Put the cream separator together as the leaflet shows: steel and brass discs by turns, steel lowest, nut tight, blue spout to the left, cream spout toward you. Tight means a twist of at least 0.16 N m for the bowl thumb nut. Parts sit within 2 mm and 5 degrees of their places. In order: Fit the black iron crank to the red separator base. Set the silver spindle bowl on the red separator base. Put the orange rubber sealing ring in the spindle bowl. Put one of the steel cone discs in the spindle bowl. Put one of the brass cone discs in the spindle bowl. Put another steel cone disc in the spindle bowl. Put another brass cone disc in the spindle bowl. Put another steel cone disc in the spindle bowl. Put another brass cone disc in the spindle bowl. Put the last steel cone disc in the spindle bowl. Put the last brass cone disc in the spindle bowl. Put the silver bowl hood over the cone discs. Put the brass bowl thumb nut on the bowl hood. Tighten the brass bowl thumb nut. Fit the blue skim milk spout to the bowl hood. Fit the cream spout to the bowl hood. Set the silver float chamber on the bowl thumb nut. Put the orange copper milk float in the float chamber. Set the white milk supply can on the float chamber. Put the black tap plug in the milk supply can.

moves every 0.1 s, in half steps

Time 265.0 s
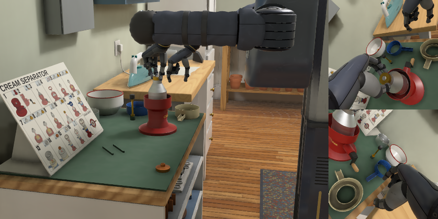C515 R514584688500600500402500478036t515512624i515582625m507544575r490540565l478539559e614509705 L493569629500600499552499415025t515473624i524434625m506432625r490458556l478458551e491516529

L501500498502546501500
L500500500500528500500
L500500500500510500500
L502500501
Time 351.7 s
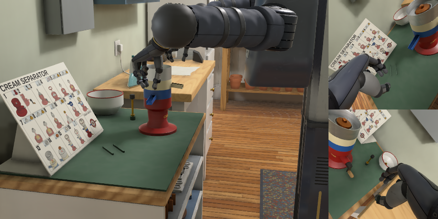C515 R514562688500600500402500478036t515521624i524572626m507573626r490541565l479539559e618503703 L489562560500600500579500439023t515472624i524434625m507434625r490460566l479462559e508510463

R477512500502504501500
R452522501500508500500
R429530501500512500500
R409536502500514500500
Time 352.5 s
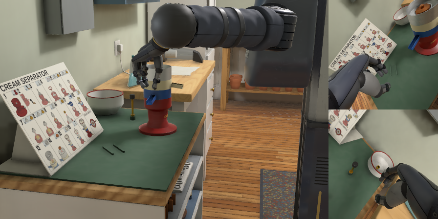C515 R479575688500600500400500497035t515522624i524572626m507572625r490541565l479539559e586531707 L489562560500600500579500439023t515472624i524434625m507434625r490460566l479462559e508510463

R399538500502516501500e384558466
R399538500502516501500e385544460
R399538500502516501500
R400540498501516503500
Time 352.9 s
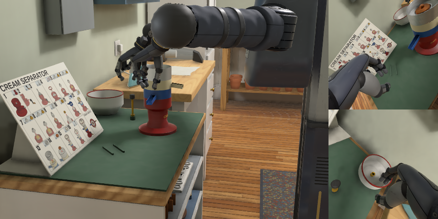C515 R457583688501600500400501508035t515522624i524572626m507572625r490541565l479539559e565540700 L488562560500600500579500439023t515472624i524434625m507434625r490460566l479462559e508510463

R400538498501516503500
R408534501503516503500
R418530501504514501500
R442522499502510501500
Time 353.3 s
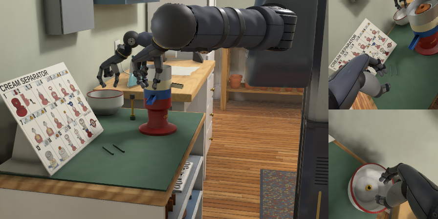C515 R437591688501600500402501519035t515522624i524572626m507572625r490541565l479539559e545544687 L488562560500600500579500439023t515472624i524434625m507434625r490460566l479462559e508510463

R466512500501506503500
R489504502
hold
hold
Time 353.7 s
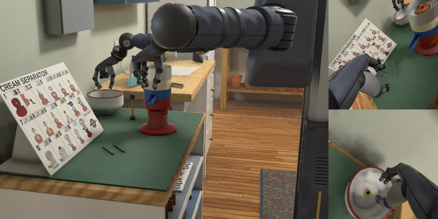C515 R434592689500600500402500521035t515522624i524572626m507572625r490541565l479539559e540544683 L489562560500600500579500439023t515472624i524434625m507434625r490460566l479462559e508510463

hold
R503510499
R503522499
R503542499
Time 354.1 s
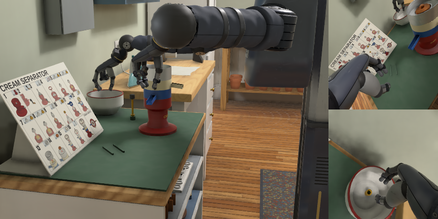C515 R434595688500600500402500521035t515522624i524572626m507572625r490541565l479539559e540545683 L488562560500600500579500439023t515472624i524434625m507434625r490460566l479462559e508510463

R503558499
R504570500
R505572498
R504560500
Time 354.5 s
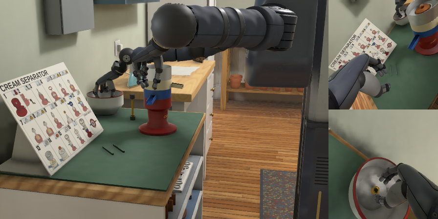C515 R434609688501600500402501521035t515522624i524572626m507572625r490541565l479539559e539550679 L489562560500600500579500439023t515472624i524434625m507434625r490460566l479462559e508510463

R505544498
R507528498
R507518498
R507510498
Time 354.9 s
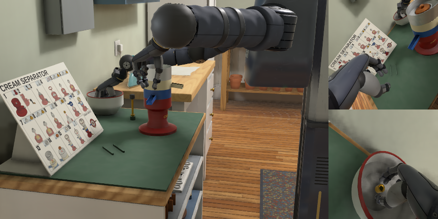C515 R434615688500600500402500521035t515522624i524572626m507572625r490541565l479539559e538553676 L489562560500600500579500439023t515472624i524434625m507434625r490460566l479462559e508510463

hold
hold
R504498500t500504500i500494500m500495500
Ri500493500
Rt500504500i500493500m500494500
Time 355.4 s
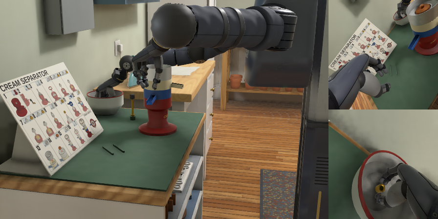C515 R434616689500600500402500521028t515525624i524567626m507568626r490541565l479539559e538553676 L489562560500600500579500439023t515472624i524434625m507434625r490460566l479462559e508510463

Rt500504500i500493499m500494499
Rt500504500i500493500m500494500
Rt500504500i500494500m500495500
Rt500504500i500495500m500495500
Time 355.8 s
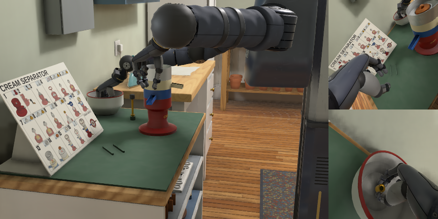C515 R434615689500600500402500521017t515528624i524560626m507561625r490541565l479539559e538553676 L489562560500600500579500439023t515472624i524434625m507434625r490460566l479462559e508510463

Rt500499500i499500499m500495500
Rm500497500
Rt500509498i498493498m499497498
Rt501518495i498489497m499493496r500500497l500500497
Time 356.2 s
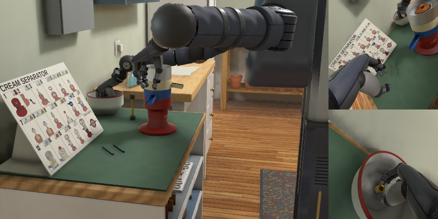C515 R434615689500600500402500521016t515528624i523560625m507559626r490541565l479539559e538553676 L488562560500600500579500439023t515472624i524434625m507434625r490460566l479462559e508510463

Rt501514497i499490498m499494497l501500497
Rt502515496i499490497m500493497
Rt502516496r500500497l501501498
Rt502516495i498490496l501501498
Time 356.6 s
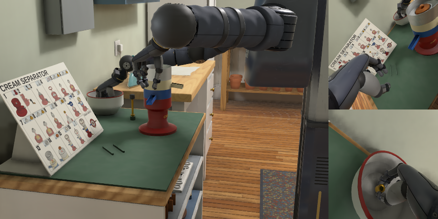C515 R434615689500600500402500521014t515530624i524559626m506559625r490541562l479539556e538553676 L489562560500600500579500439023t515472624i524434625m507434625r490460566l479462559e508510463

Rr500500497l500500498
Rr500500497l500500498
hold
Ri498489496r500501497l500501498
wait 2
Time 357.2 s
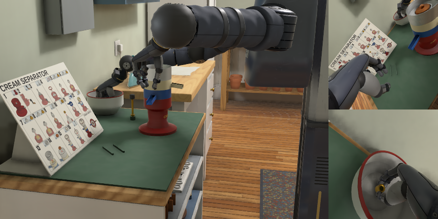C515 R434615689500600500402500521013t515530624i524559626m507559625r490541557l479540552e538553676 L489562560500600500579500439023t515472624i524434625m507434625r490460566l479462559e508510463

R505486498r499501499l500501499
R508472495
R517450485t503517495i497489496r499501499l500501499e506484517
R530434473t503519494i497487496m499492497r500501499e518482531
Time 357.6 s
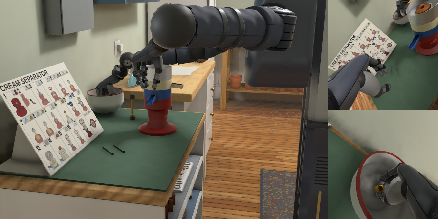C515 R435611687500600500402500521013t514530624i525559626m507558625r490542556l478542551e541551680 L488562560500600500579500439023t515472624i524434625m507434625r490460566l479462559e508510463

R542422463t504521493i497486495m499493497e528482534
R551416451t504522492i497485494e528482532
R554416448500502500500
R552416447i496485494
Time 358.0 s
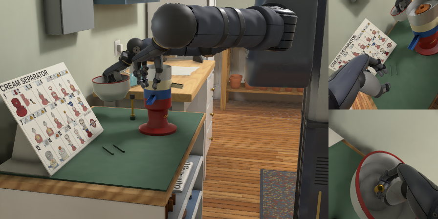C515 R445594678500600501402499522012t515531624i525559626m506557625r490543556l478542551e550548689 L489562560500600500579500439023t515472624i524434625m507434625r490460566l479462559e508510463

R552416447
R552414447
R554414448
R554414448
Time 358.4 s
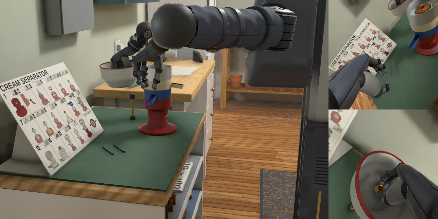C515 R455576667500600501402499522012t515531624i524559626m506557625r490543556l478542551e554543694 L488562560500600500579500439023t515472624i524434625m507434625r490460566l479462559e508510463

R554414448
R552416447e488470504
R553416445i497483493m500494497
R556418444
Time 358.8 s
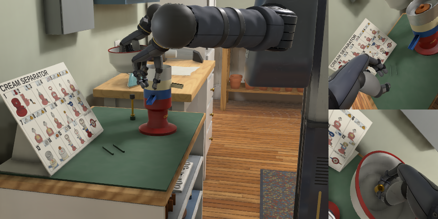C515 R466559656500600501402499522012t515531624i524559626m506557625r490543556l478542551e554537696 L488562560500600500579500439023t515472624i524434625m507434625r490460566l479462559e508510463

R562430438
R568444434
R573466427
R576482424e470494482
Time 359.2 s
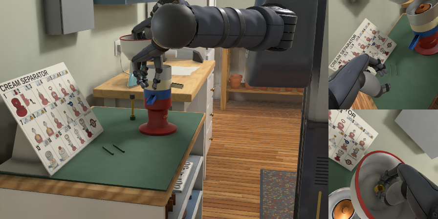C515 R480548642499600501402499522012t515531624i525559626m506557625r490543556l478542551e551534695 L489562560500600500579500439023t515472624i524434625m507434625r490460566l479462559e508510463

R573494427e475478488
R563502436e479464494
R542514458i496483493m500495498e488476498
R520520482
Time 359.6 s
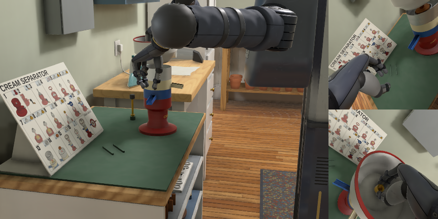C515 R492548630499600501402499522012t515531624i525559626m506557625r490543556l478542551e548529694 L489562560500600500579500439023t515472624i524434625m507434625r490460566l479462559e508510463

R507514494
hold
hold
hold
